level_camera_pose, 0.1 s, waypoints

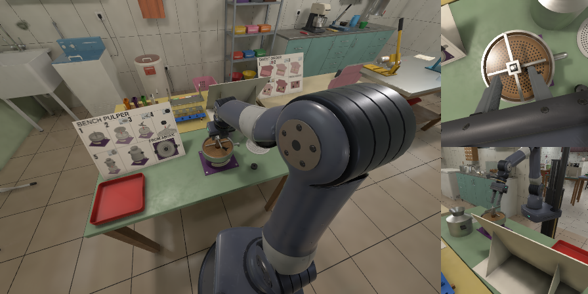R -8 476 488, -13 91 39, 95 -1 32, 43. Camera 675, 0 75 66, 100 0 0
R498619372487591539595499532043

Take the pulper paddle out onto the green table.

R498623373487591539594499533043
